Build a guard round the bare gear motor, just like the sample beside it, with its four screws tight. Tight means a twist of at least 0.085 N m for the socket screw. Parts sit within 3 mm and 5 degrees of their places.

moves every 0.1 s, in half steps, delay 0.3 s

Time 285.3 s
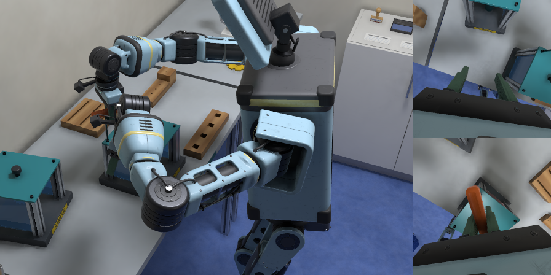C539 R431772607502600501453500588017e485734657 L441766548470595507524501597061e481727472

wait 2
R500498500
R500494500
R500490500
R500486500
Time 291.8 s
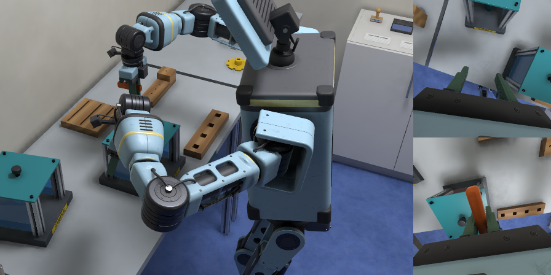C539 R446771640503600499540500592017e498728694 L441766548470595507524501597061e481727472

R497500495500538500500
R497500495500538500500
R497500495500538500500
R497500495500536500500
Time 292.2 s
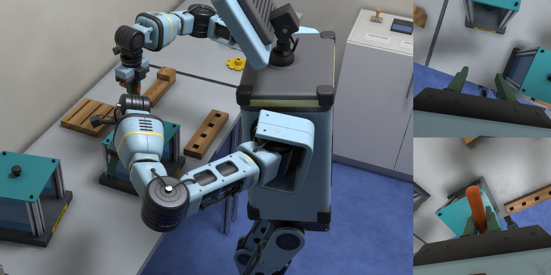C539 R445771639503600498565500576017e497728694 L441766548470595507524501597061e481727472

R495502496500538500500
R493502497500538500500
R494502499500538500500
R494502499498538501500
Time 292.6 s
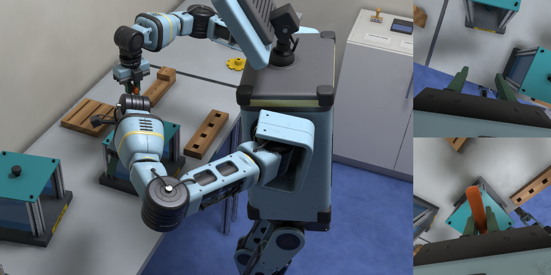C539 R444771638502600498583499555017e497728693 L441766548470595507524501597061e481727472

R494502499498538501500
R496500498500538500500
R496500498500538500500
R494500499499536498500
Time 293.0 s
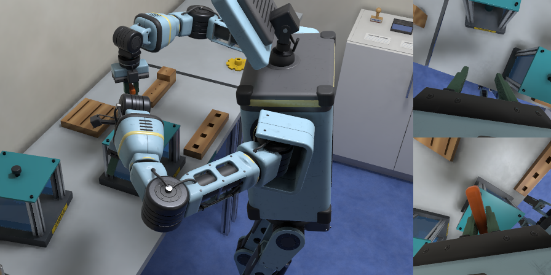C539 R443772638501600497596500529017e497728693 L441766548470595507524501597061e481727472

R494502499499536498500
R494502499500538500500
R494502499500538500500
R494500499499534498500
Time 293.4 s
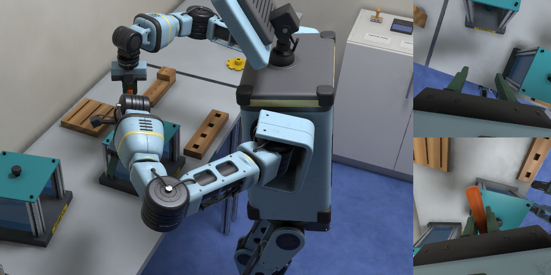C539 R442772637501600497600499501017e496728692 L441766548470595507524501597061e481727472

R497500500499526498500
R497500500500516500500
hold
hold
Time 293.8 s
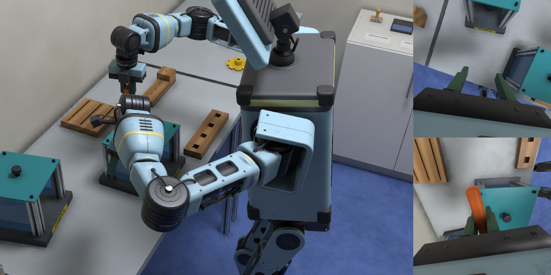C539 R441772637500600498597499475017e496728691 L441766548470595507524501597061e481727472

hold
R500498500
R500496500
R500492500
R500488500
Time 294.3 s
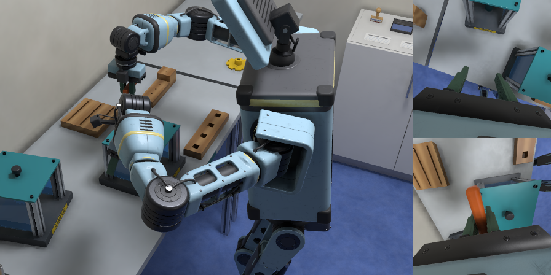C539 R440772637500600498596499471017e496728691 L441766548470595507524501597061e481727472

R500490500
R500494500
R500496500
R500496500
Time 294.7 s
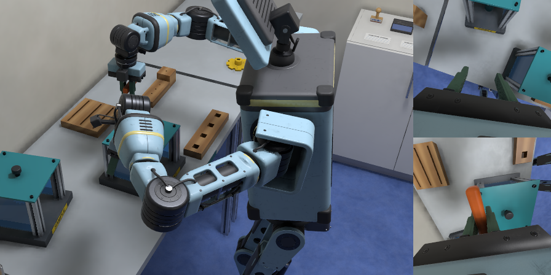C539 R440770637500600497596499471017e496728691 L441766548470595507524501597061e481727472

R500490500500496500500
R500484500500490500500
R500478503500474500500
R500478503500454500500
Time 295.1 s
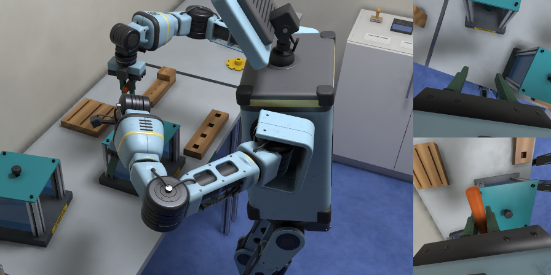C539 R441769637500600497596499472017e496727691 L441766548470595507524501597061e481727472

R501486504500434500500
R501494504502420499500
R499500506500414500500
R499500506500412500500e501496502
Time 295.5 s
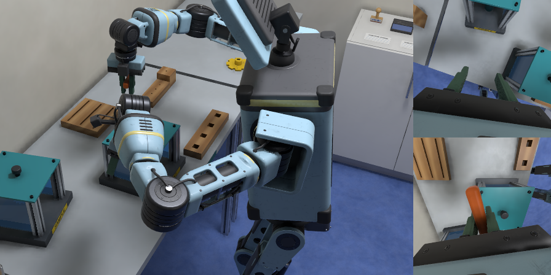C539 R440765638500600497600500496017e496726690 L441766548470595507524501597061e481727472

R500500507501410502500
R501498504501410502500
R501500504500408500500
R499502506500410500500
